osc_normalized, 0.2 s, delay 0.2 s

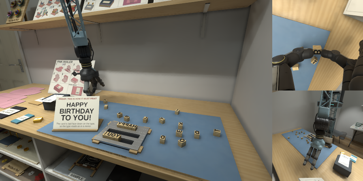R 790 316 79, 15 1 -99, 99 9 15, 16, tips 0 -22 157, 30 114 166, 0 18 160, -30 117 164. Camera 16 -167 374, 92 23 -31, 23 -97 -3

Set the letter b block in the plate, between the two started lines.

[-0.165, -0.285, 0.002, 0.002, -0.007, -0.040, 0.82, 0.000, 0.000, 0.000, 0.000, 0.000, 0.000, 0.000, 0.000, 0.000, 0.000, 0.000, 0.000]
